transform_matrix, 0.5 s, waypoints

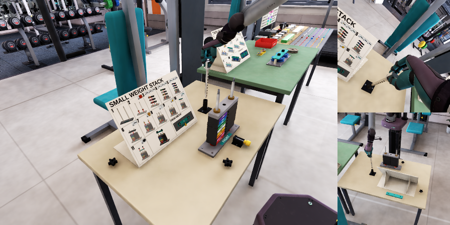R 705 86 285, 5 1 -100, 98 18 5, 6, tips 15 35 124, 23 57 125, 6 56 126, -10 42 56, -22 42 51. Base. Camera 86 844 640, 65 -51 -56, -64 -76 -5
matrix: -0.179 0.983 0.051 0.705 0.984 0.179 0.008 0.086 -0.001 0.051 -0.999 0.285; gripper: 0.006; thumb: 0.015 0.035 0.124; index: 0.023 0.057 0.125; middle: 0.006 0.056 0.126; ring: -0.010 0.042 0.056; little: -0.022 0.042 0.051
base: 0.000 0.000 0.000

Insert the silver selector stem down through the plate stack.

matrix: -0.171 0.984 0.051 0.584 0.985 0.171 0.010 0.163 0.001 0.052 -0.999 0.405; gripper: 0.000; thumb: 0.017 0.058 0.114; index: 0.021 0.046 0.121; middle: 0.006 0.045 0.119; little: -0.021 0.041 0.052
